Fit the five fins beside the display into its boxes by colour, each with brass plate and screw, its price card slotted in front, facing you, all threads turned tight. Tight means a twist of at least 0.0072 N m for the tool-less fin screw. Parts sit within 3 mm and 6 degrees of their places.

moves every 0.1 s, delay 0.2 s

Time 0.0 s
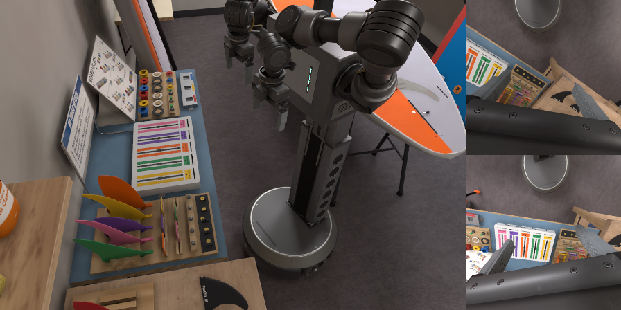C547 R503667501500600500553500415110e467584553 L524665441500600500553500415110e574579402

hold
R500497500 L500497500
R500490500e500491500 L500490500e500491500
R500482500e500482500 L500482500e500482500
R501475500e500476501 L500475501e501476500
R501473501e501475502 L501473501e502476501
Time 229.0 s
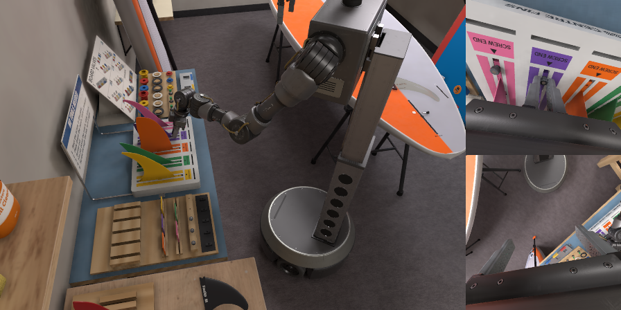C547 R550651577500600500454500411110e578568635 L429766532465594494516500401013e509716486

L500500502500520500500
L500500501500513500500
L500500501
hold
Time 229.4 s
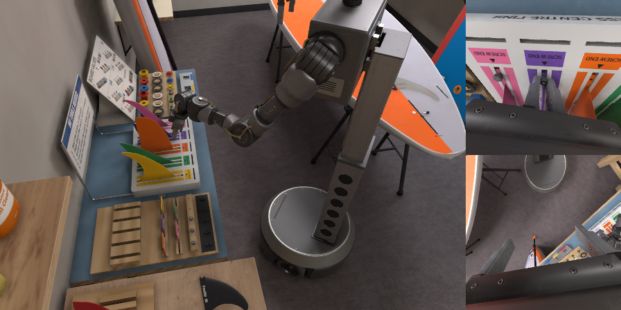C547 R550651577500600500454500411110e578568635 L429766532465593503492500400013e511718484

hold
hold
L500500501501500500513
hold
hold
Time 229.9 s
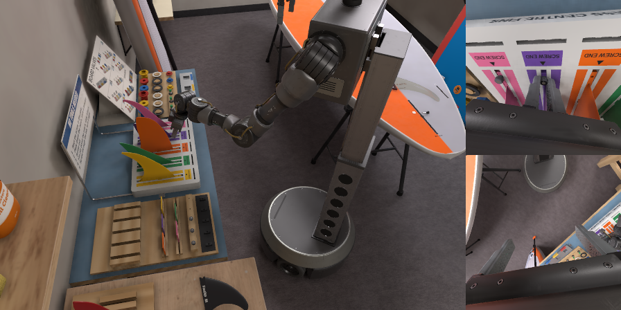C547 R550651577500600500454500411110e578568635 L429766532465594504488500401013e511718484

hold
hold
hold
hold
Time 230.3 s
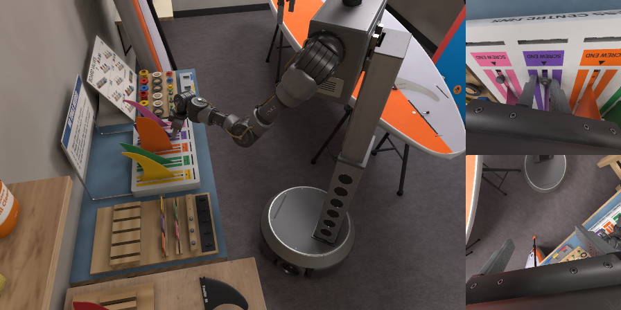C547 R550651577500600500454500411110e578568635 L429766533465594505488500401026e511718485

hold
L503492500500494500500
L505485502500487500500
L504483511499484500500
L501486522499485500500
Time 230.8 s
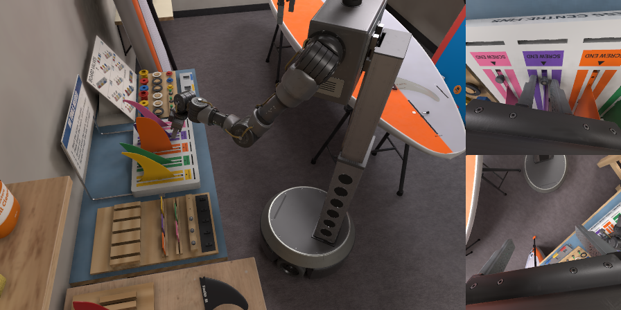C547 R550651577500600500454500411110e578568635 L429765532465594504490501400026e511718485

L497492536500488500500
L493498545500491500494
L491506539500494500500
L491512524500497500500
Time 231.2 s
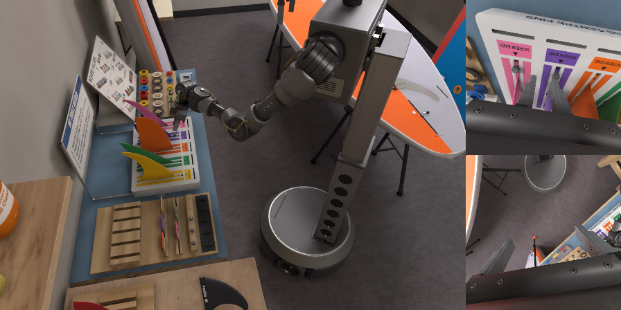C547 R550651577500600500454500411110e578568635 L430759540465593496511500401026e507714490

L493516509
L494514502
L497508499
hold
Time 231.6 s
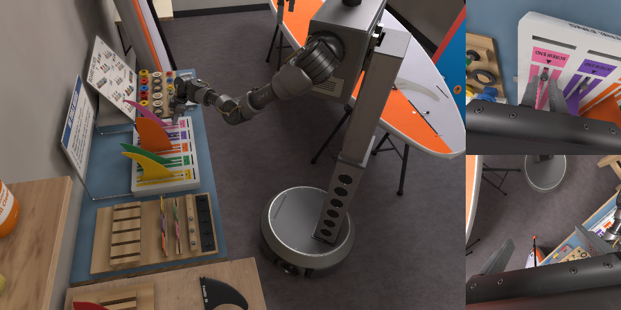C547 R550651578500600500454500411110e578568635 L426764552465594494517500401020e502706502

hold
hold
L500501500500500500490
hold
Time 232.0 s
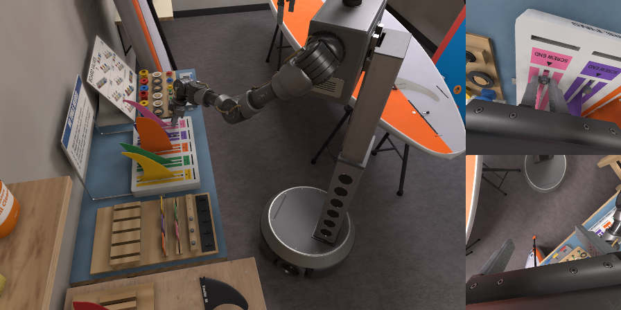C547 R550651577500600500454500411110e578568635 L425766552465594494517500401020e502706503

hold
hold
hold
L500499501500500500496
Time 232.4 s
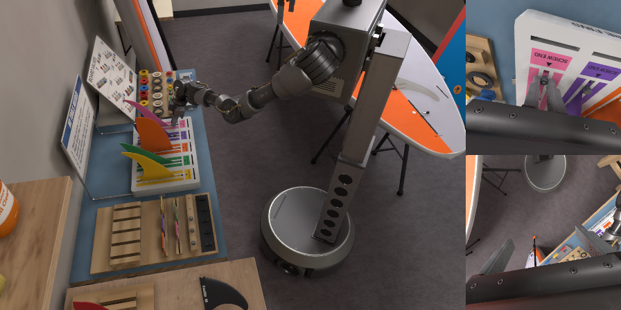C547 R550651577500600500454500411110e578568635 L425766551465594494517500401013e502706503

hold
hold
L500499501500504500500
L500499501500512500500
L500499502500518501500
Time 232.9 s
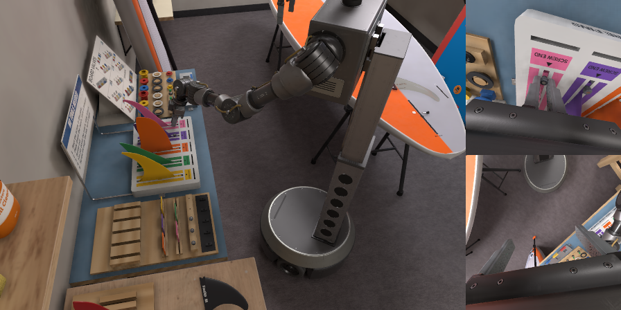C547 R550651577500600500454500411110e578568635 L425766551465594494516500401013e502705503

L500499502500521501500
L500499502500517500500
hold
hold
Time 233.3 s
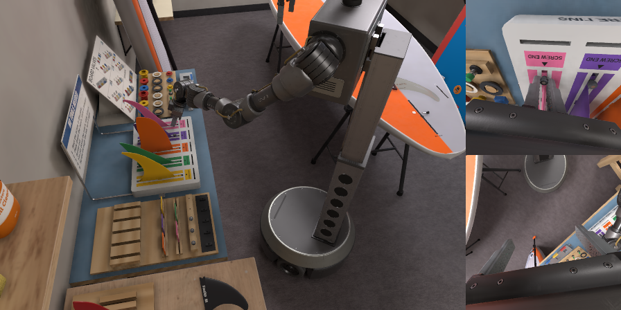C547 R550651577500600500454500411110e578568635 L425766552464593503490500401013e503708499

L500500501501501500500
hold
hold
L500500501500499500513
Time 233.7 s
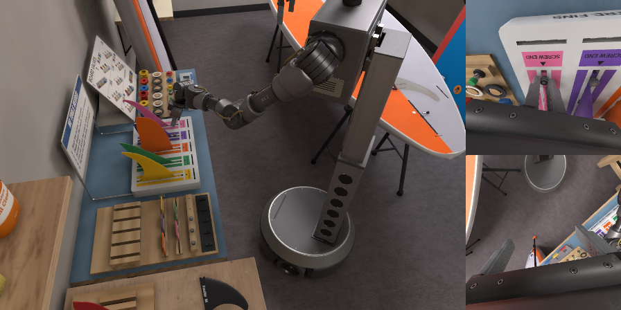C547 R550651577500600500454500411110e578568635 L425766552465594505487500401013e503708498

hold
hold
L500500500
hold
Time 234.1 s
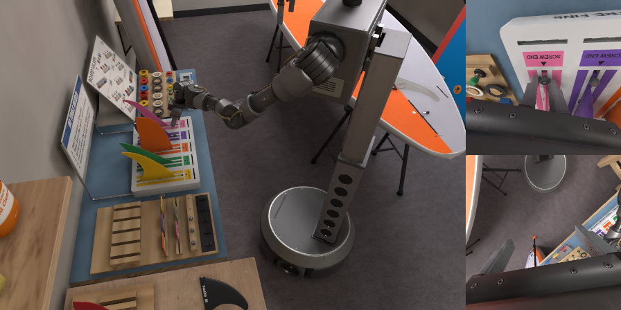C547 R550651577500600500454500411110e578568635 L425766552465594504488500401026e503708498

hold
hold
hold
L500500499
hold
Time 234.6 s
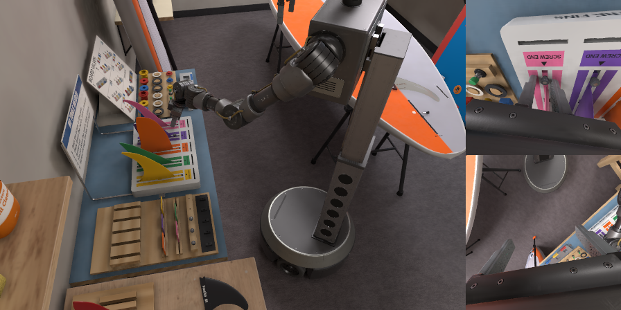C547 R550651577500600500454500411110e578568635 L425766552465594504488500401026e503708498

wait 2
L500500499500492500490
L500500499500484500500
L500500500500480500500
L500500499499481500500
